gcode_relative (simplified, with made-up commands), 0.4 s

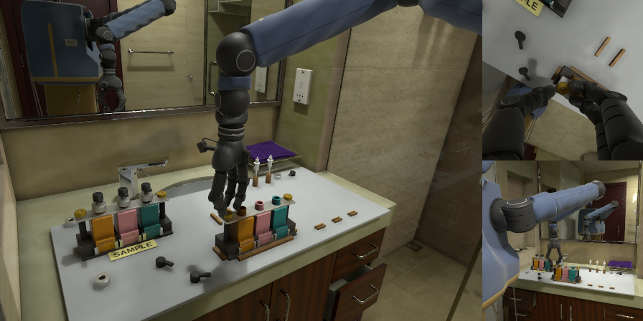R 703 -217 956, 0 0 -100, 35 -94 0, 24, tips 0 -24 177, 15 23 178, -15 23 178. Base. Camera 192 242 1348, 67 -65 -37, -68 -73 6

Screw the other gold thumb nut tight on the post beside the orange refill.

G91 G1 X-0.9 Y-0.3 Z0.4 A0.1 B0.0 C31.4 S24.6
